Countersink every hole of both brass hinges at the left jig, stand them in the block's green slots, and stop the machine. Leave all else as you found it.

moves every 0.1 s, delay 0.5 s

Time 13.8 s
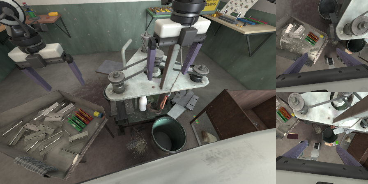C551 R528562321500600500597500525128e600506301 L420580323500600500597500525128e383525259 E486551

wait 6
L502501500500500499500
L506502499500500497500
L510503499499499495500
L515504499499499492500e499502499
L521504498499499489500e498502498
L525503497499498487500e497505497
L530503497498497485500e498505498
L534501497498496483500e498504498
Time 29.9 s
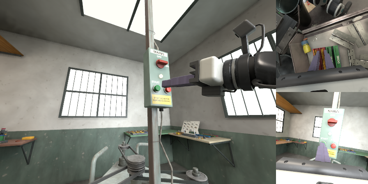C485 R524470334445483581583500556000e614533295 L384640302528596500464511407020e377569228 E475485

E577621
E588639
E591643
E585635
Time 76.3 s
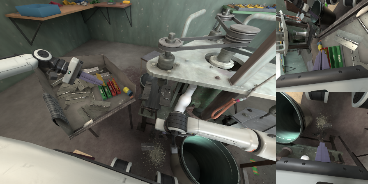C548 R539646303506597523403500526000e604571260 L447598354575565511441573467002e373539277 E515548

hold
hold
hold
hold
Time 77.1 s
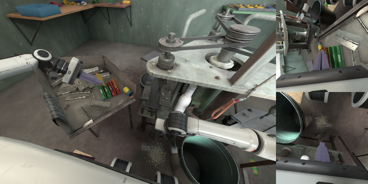C548 R539646303506597523403500526000e604571260 L447598354575565511441573467002e373539277 E515548

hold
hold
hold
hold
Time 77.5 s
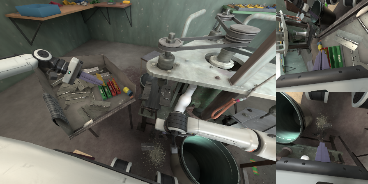C548 R539646303506597523403500526000e604571260 L447598354575565511441573467002e373539277 E515548

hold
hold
L499506500
L500513500500501499500
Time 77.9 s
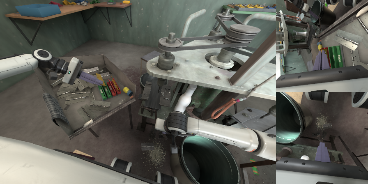C548 R539646303506597523403500526000e604571260 L447598354575565511441573467002e373539277 E515548

L501519500
L501522501e503501505
L503519502
L505514503
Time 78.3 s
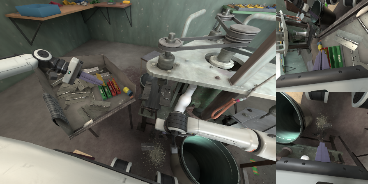C548 R539646303506597523403500526000e604571260 L447598354575565511441574467002e373539277 E515548

L504511502
L502508502
L501508501500500501500
L501510500500500502500
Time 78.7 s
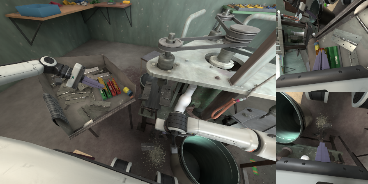C548 R539646303506597523403500526000e604572260 L447607355576565510441574467002e374541279 E515548

L501509500498500504500
L501505500496500508500
L503501501491500516500
L504500501487500524500
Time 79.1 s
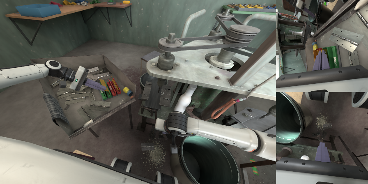C548 R539646303506597523403500526000e604572260 L449612356575565510441574467002e376542282 E515548

L505500502484500529500
L505500503484500529500
Re500500500 L504500503485500527500e550485542
L503500502487500524500
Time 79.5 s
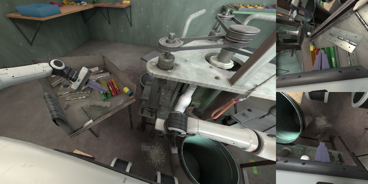C548 R539646303506597523403500526000e604572260 L449615356569572507434566463002e377542284 E515548

L502500502491500517500
L501500501496500510500
L500500500499500504500
hold
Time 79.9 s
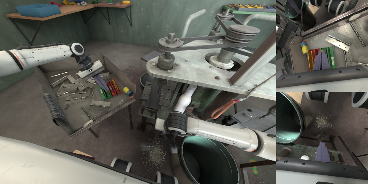C548 R539646303506597523403500526000e604572260 L451614357532594487415523453002e390537299 E515548

L500500500500500501500
hold
hold
hold
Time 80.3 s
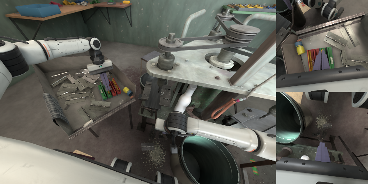C548 R539646303506597523403500526000e604572260 L452614357512596475413498451002e407534310 E515548

hold
hold
hold
hold
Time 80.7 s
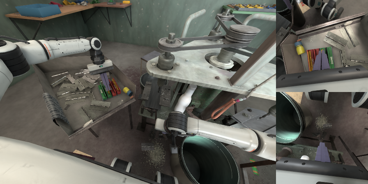C548 R539646303506597523403500526000e604572260 L452614357511596475413498451002e408534310 E515548

hold
hold
hold
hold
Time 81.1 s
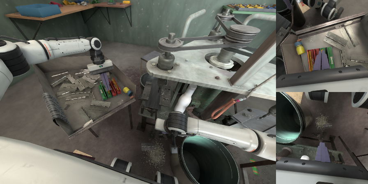C548 R539646303506597523403500526000e604571260 L452614357511596475413498451002e408534310 E515548

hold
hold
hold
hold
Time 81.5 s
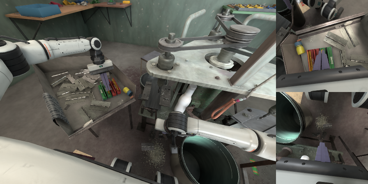C548 R539646303506597523403500526000e604571260 L452614357511596475413498451002e408534310 E515548

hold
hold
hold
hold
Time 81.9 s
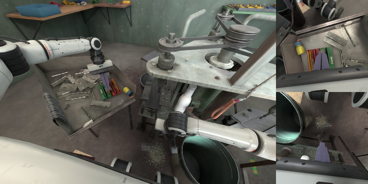C548 R539646303506597523403500526000e604571260 L452614357511596475413498451002e408534310 E515548

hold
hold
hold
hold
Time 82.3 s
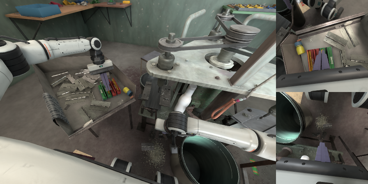C548 R539646303506597523403500526000e604571260 L452614357511596475413498451002e408534310 E515548

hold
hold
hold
L500500500500500500518
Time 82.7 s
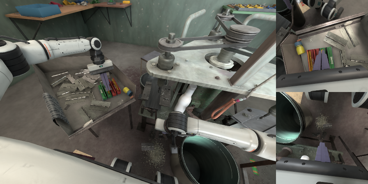C548 R539646303506597523403500526000e604571260 L452614357511596475413498451002e408534310 E515548

hold
hold
hold
L499497500
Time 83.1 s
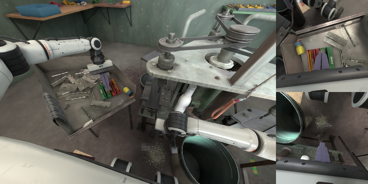C548 R539646303506597523403500526000e604571260 L452614357511596475413498451002e408534310 E515548

L499490500
L501482501
L503475502
L509477505501500497500
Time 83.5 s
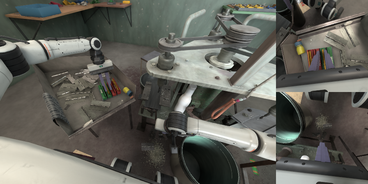C548 R539646303506597523403500526000e604571260 L452614357511596475413498451020e408534310 E515548

L521489512504500493500
L528502516506500492500e509501505
L525507514505500494500
L516505509503500495500
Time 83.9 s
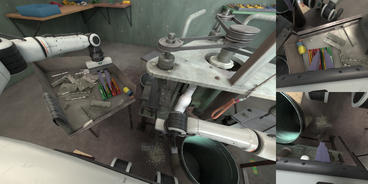C548 R539646303506597523403500526000e604571260 L452609358511596475413498451020e407532310 E515548

L507503504
L502500501501500499500
hold
hold
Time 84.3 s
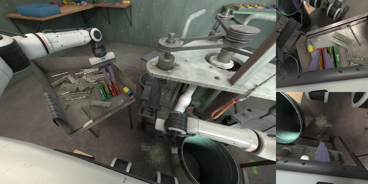C548 R539646303506597523403500526000e604572260 L461605363520596481413509452020e409531311 E515548

hold
hold
hold
hold
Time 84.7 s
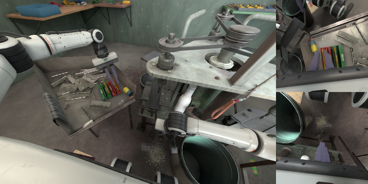C548 R539646303506597523403500526000e604572260 L464606364523596483413512452020e411532312 E515548

hold
L501509501
L502518501
L502521501
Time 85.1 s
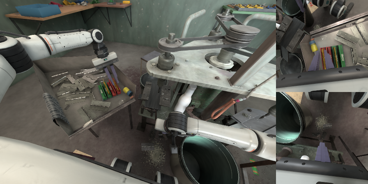C548 R539646303506597523403500526000e604572260 L464606364523596483413513452020e411532312 E515548

L502518501
L501511501
hold
hold
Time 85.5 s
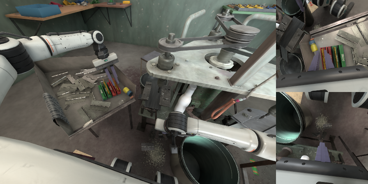C548 R539646303506597523403500526000e604572260 L465609365523596483413512452020e411532312 E515548

L500500500
hold
hold
L500500500500500500481
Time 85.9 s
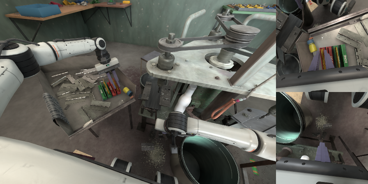C548 R539646303506597523403500526000e604572260 L465615365523596483413512452020e412536312 E515548

hold
hold
hold
hold
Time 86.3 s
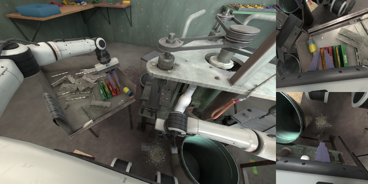C548 R539646303506597523403500526000e604572260 L465615365523596483413513452020e412536312 E515548

hold
hold
hold
L500498500
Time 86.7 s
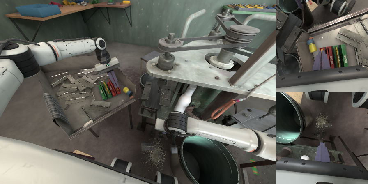C548 R539646303506597523403500526000e604572260 L465615365523596483413513452002e412536312 E515548

L499491500
L498480499
L497467498e493482496
L497460497499498500500
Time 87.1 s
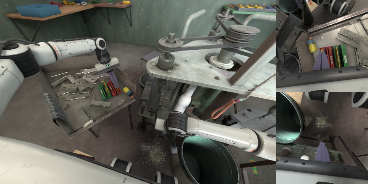C548 R539646303506597523403500526000e604572260 L465615365523596483413512452002e412536313 E515548

L504460494496489501500
R500499500 L512466491493479502500
L519480489490471503500
L523491489488467503500e505495502
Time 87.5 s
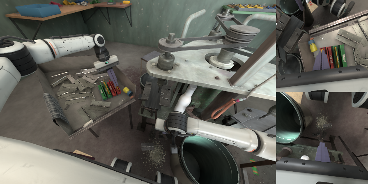C548 R539646303506597523403500526000e604571260 L465609365523596483413512452002e412535312 E515548

L524498489487466503500e506494502
L525498489488466503500
L525498489488466504500
L526497489488465503500
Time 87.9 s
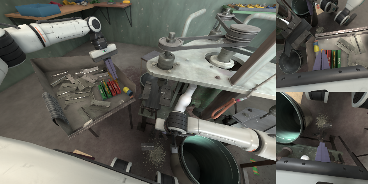C548 R539645303506597523403500526000e604571260 L468593362525595482426507433002e410526311 E515548

L527500489487465502500
L528502489487465500500e499499500
L530506488487466499500e498498499
L532508488487466498500e496500498
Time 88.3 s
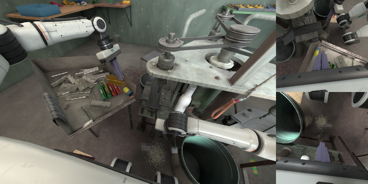C548 R539646303506597523403500526000e604571260 L478592357531593479468489406002e412525311 E515548

L534512488487466496500e495502498
L535514488488466494500
L536518488488466493500
L538520488488466492500
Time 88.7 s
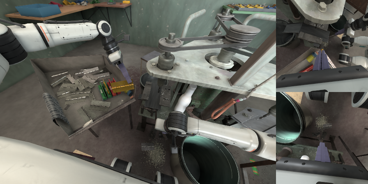C548 R539646303506597523403500526000e604571260 L491593352540589480520470407002e412524311 E515548

L537522489490468491500
L533521490492472491500e511496504
L525516492493480492500e516491505
L517510495496487495500e515489504
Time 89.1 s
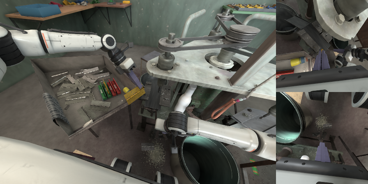C548 R539646303506597523403500526000e604571260 L506599347555583488558452435002e410525311 E515548

L508505498498493498500e509492502
hold
hold
hold
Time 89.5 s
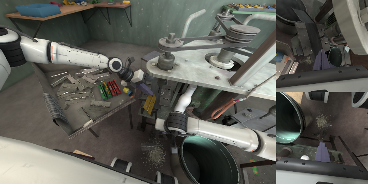C548 R539646303506597523403500526000e604571260 L521608342567574505572436473002e412526312 E515548

hold
hold
hold
L501506503
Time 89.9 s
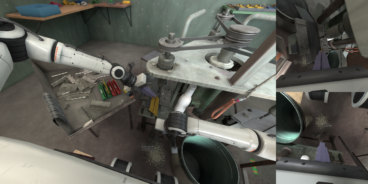C548 R539646303506597523403500526000e604571260 L524610341569572509572433481002e417523313 E515548

R500501500 L502512507
L502516509
L501515511
L498514511
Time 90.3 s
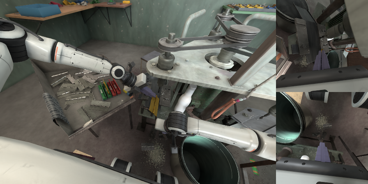C548 R539646303506597523403500526000e604571260 L524610341569572509572433481002e417523313 E515548

R500501500 L495512510
L493517509
R500501500 L495518508500499501500
L498515505
